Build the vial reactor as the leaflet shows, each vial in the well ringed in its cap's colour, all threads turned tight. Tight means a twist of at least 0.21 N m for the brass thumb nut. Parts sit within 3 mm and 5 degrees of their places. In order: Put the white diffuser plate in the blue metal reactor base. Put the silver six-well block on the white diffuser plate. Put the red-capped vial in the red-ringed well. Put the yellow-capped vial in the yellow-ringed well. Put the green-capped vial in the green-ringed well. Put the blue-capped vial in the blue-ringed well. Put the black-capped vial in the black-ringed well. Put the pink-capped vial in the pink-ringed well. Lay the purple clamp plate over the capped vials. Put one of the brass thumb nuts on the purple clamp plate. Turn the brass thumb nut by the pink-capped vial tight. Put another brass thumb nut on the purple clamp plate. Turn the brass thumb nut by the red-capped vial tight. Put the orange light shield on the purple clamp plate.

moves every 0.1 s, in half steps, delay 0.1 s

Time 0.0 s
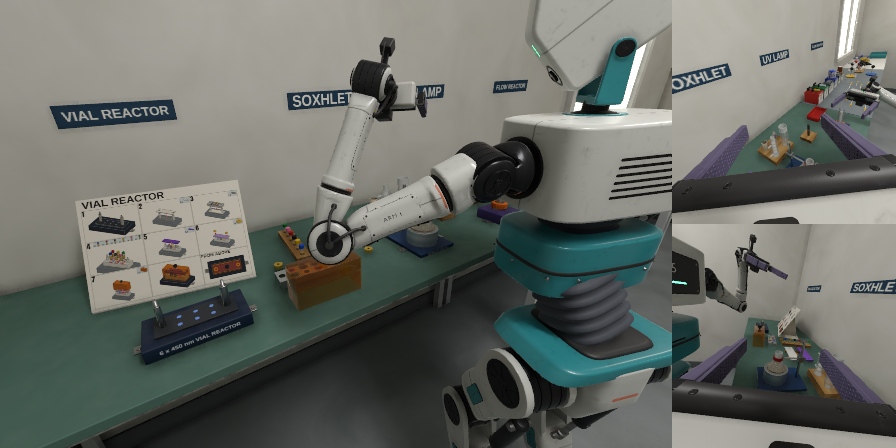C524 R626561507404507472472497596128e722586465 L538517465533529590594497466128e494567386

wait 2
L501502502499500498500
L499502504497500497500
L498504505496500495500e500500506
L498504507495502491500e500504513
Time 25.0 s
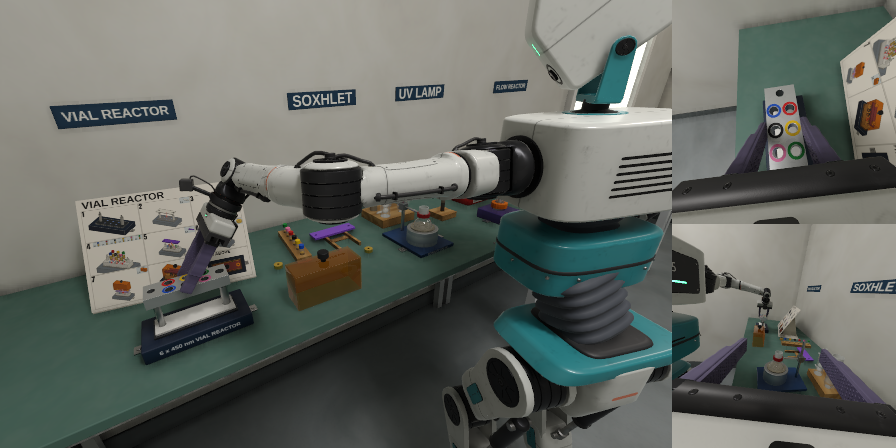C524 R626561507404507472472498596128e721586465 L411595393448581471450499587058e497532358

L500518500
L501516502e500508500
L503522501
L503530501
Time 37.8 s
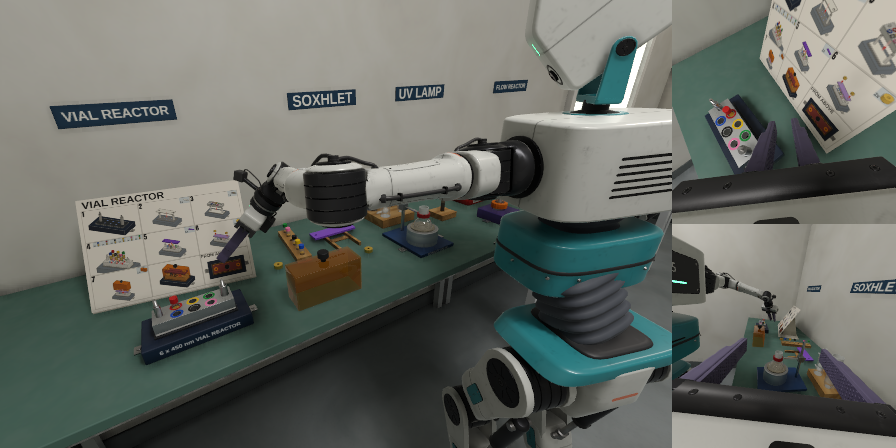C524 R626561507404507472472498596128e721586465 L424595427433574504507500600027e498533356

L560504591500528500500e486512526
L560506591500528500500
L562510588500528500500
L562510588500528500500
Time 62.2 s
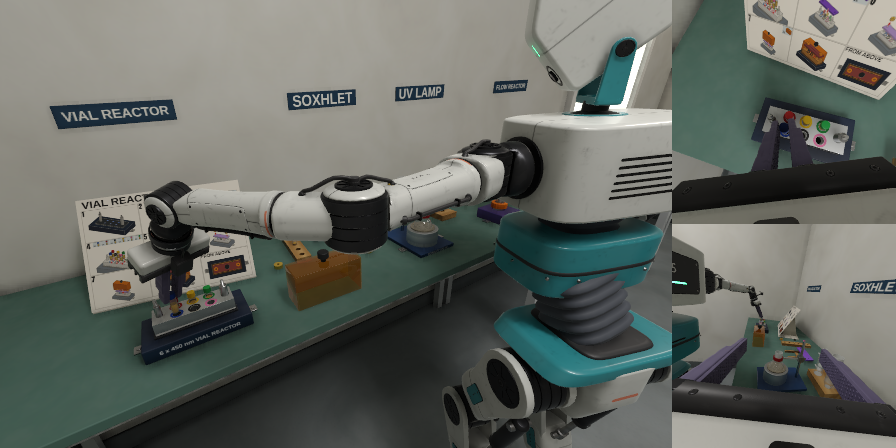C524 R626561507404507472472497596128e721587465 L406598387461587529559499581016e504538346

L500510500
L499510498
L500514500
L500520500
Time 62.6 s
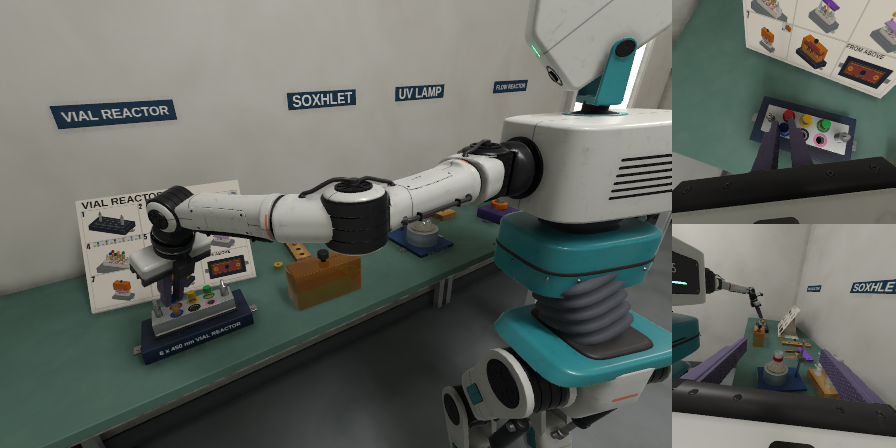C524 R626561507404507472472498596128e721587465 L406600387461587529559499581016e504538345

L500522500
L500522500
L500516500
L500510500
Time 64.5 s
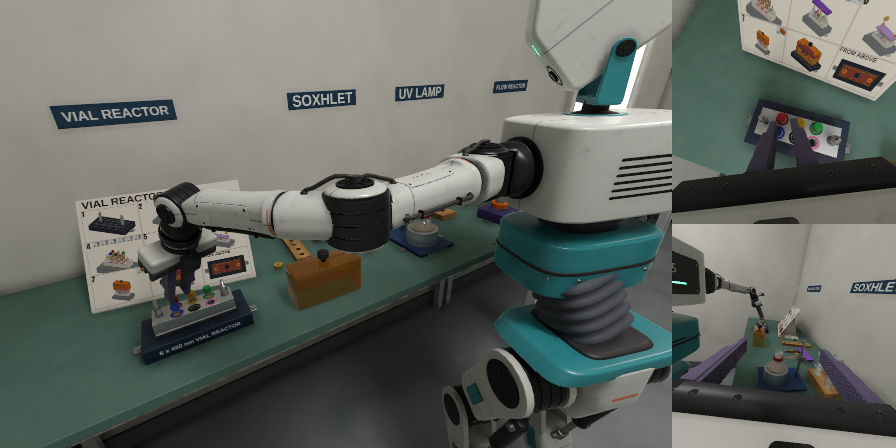C524 R626561507404507472472497596128e721587465 L409598393460587529559500581024e505537344

L546496592503502503500
L547502594
L545504594503502503500
L544504593e487498517
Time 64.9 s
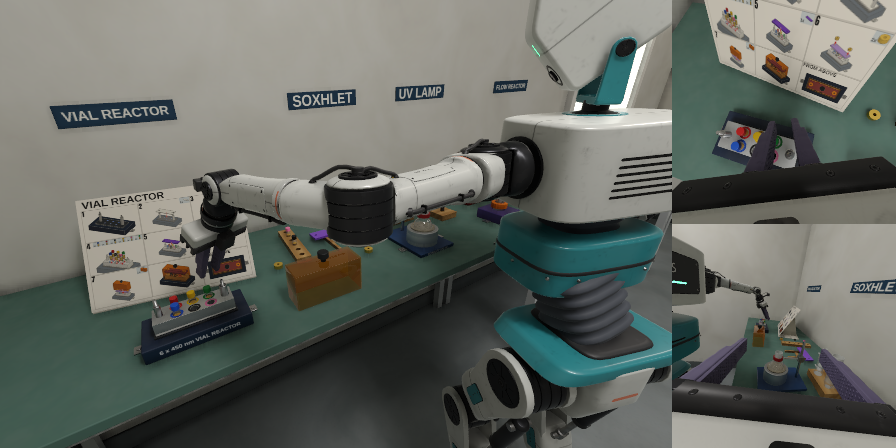C524 R626561507404507472472497596128e721587465 L419597412458586531559500580027e505534345

L545506590503500503500e483502523
L546508592503502503500e482502526
L546508592503502503500e478500533
L546508592e474502541
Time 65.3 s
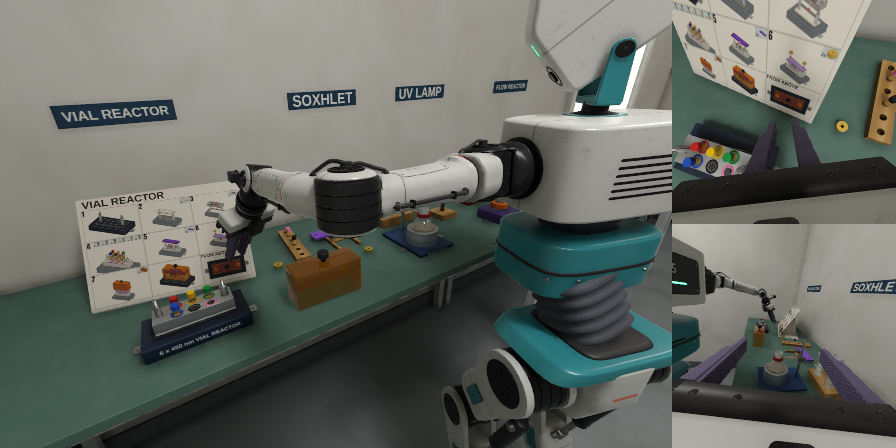C524 R626561507404507472472498596128e721587465 L428598433456584533560500580027e501534350

L546508592503500501500e472510546
L546508592503502503500
L545510590503502503500
L545512590503500503500
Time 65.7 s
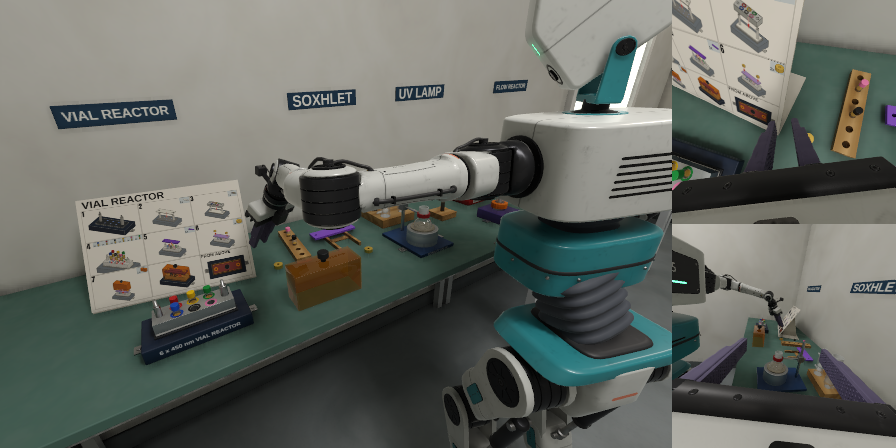C524 R626560507404507472472497596128e721586465 L439600453455582535561500579027e495535360

L546510592503500503500
L545512590501502504500
L542516587503502503500
L541520583
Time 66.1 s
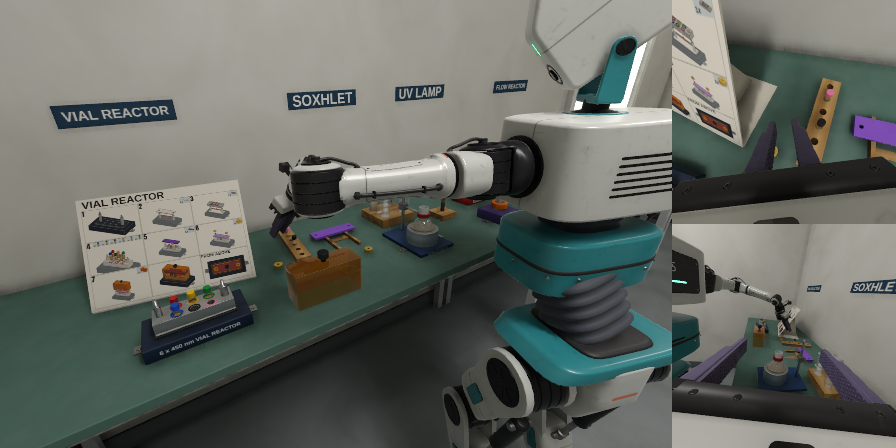C524 R626561507404507472472498596128e721586465 L449602474453580536561500579027e490537375

L535522566501500502500
L522524543501500504500
L510520522
L503508508502502499500
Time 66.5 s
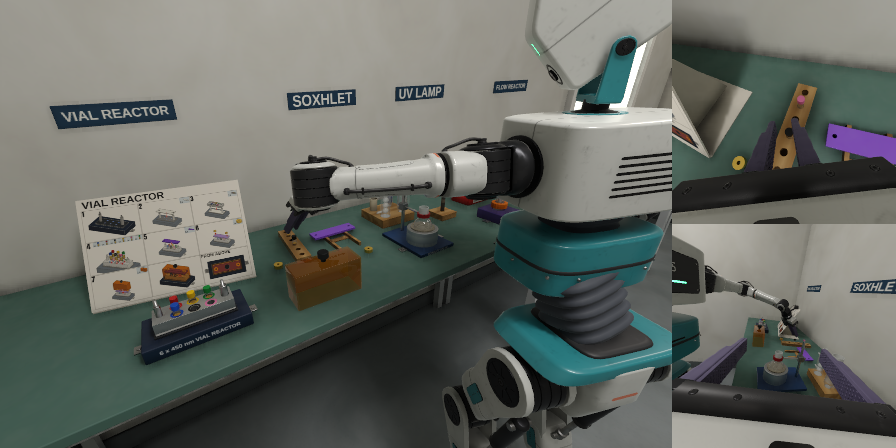C524 R626561507404507472472498596128e721586465 L456607488451579537561500579027e488540389

hold
L499500498
hold
L500506500
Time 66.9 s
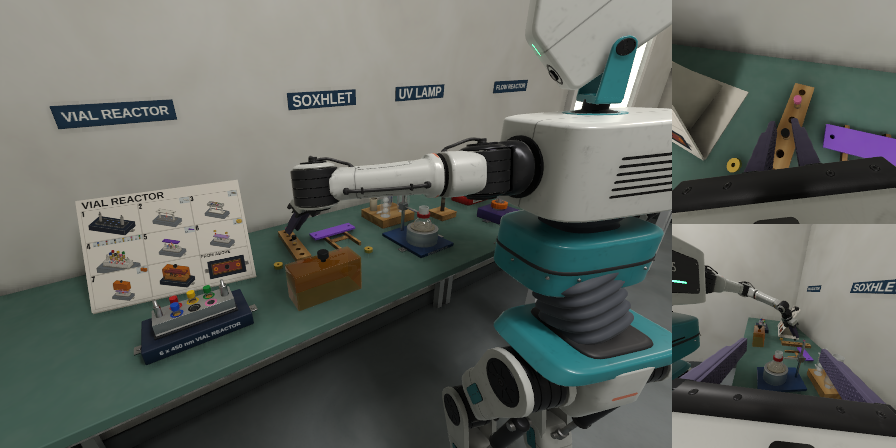C524 R626561507404507472472497596128e721586465 L456608489452579538562500579027e488540390

L500518500
L500526500
L500528500
L500524500498500501496
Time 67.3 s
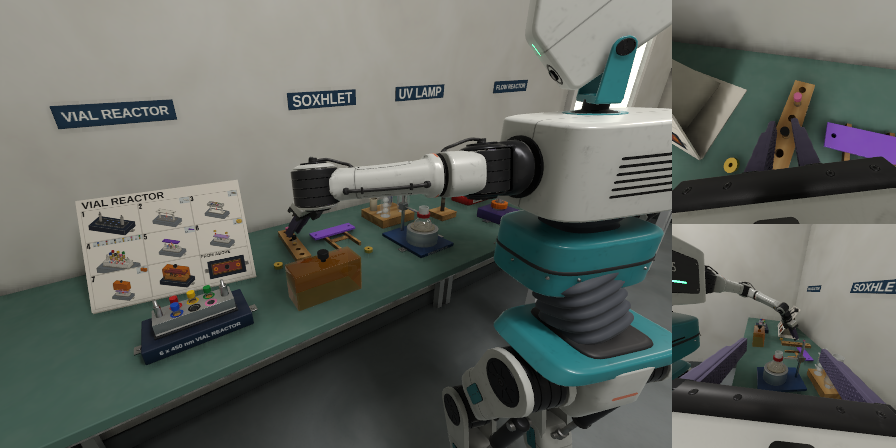C524 R626561507404507472472498596128e721586465 L456612489452579538562500579027e488541390

L500514500
L500506500500500500496
L500502500500500500496
hold
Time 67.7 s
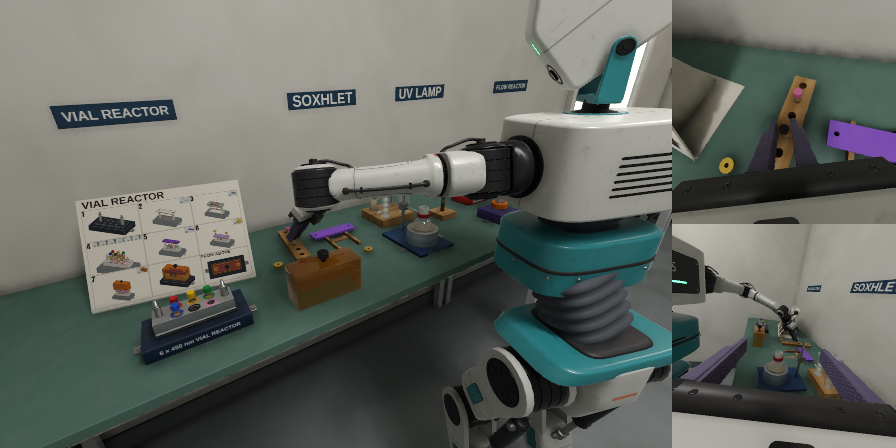C524 R626561507404507472472498596128e721586465 L456615489452579538562500579023e488542391

hold
hold
hold
L500500500502500499496
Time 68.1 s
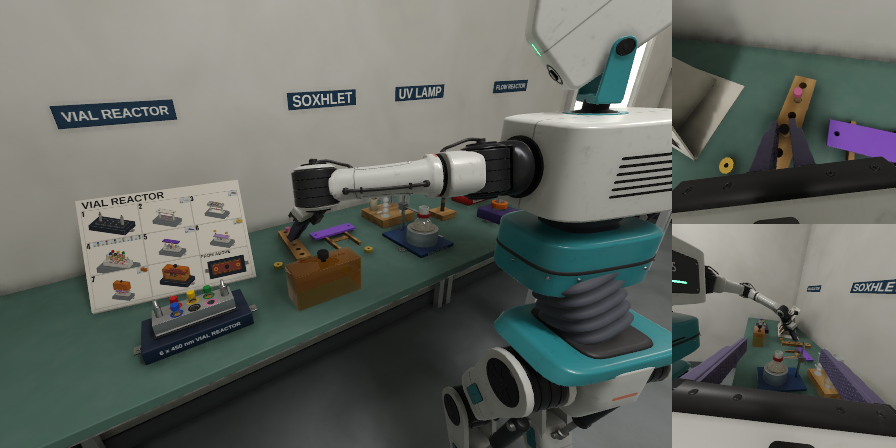C524 R626561507404507472472498596128e721586465 L456615489452579538562500579019e488542391

hold
L500500500500500500496
hold
L500500500500500500496
L500496500500500500505
L499478498
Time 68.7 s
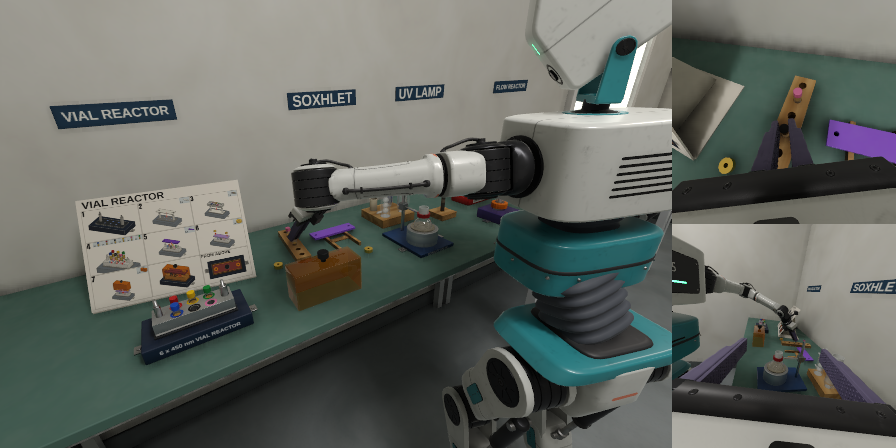C524 R626561507404507472472498596128e721586465 L456615489452579538562500579016e488542391

L498456494
L489440474500504500500
L478432451500506500500
L469440431500506500500
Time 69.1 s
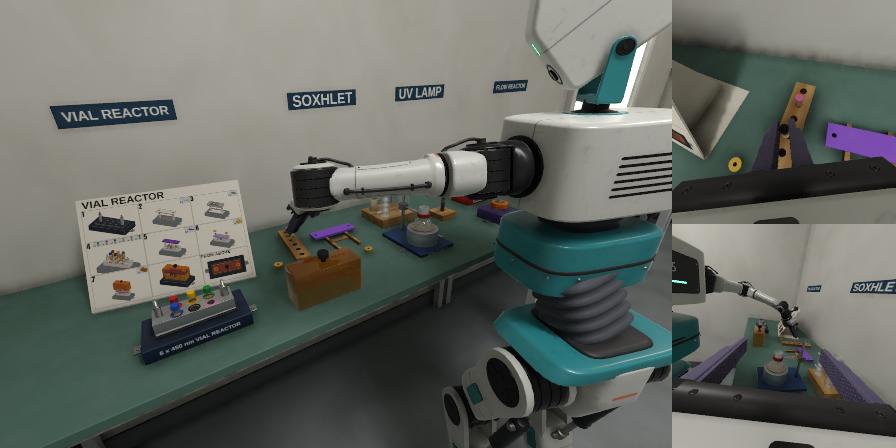C524 R626561507404507472472498596128e721586465 L455607487452579539563500578016e488540387

L464454417500506500500
L460464412500508500500e523490411
L459470411500508500500e530496413
L458474409500506500500
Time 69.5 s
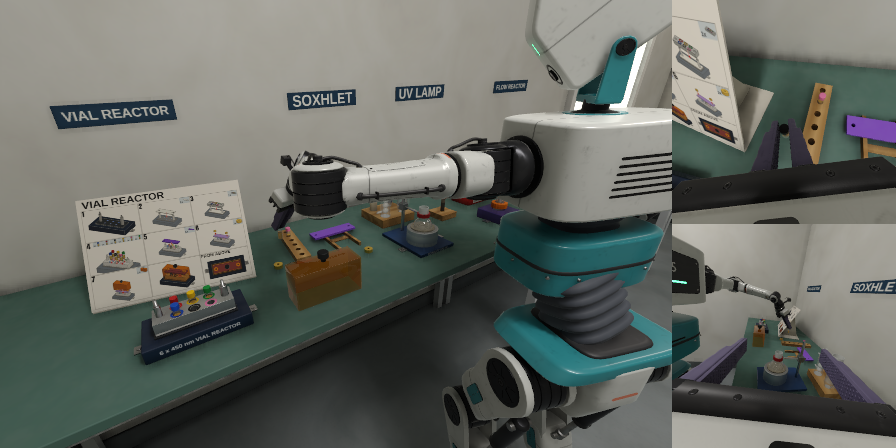C524 R626561507404507472472498596128e721586465 L448596469454579541567500574016e492536368

L458476409500506500500
L458478409499506498500
L458480407499506498500e536500442
L458482407498508501500e538504446
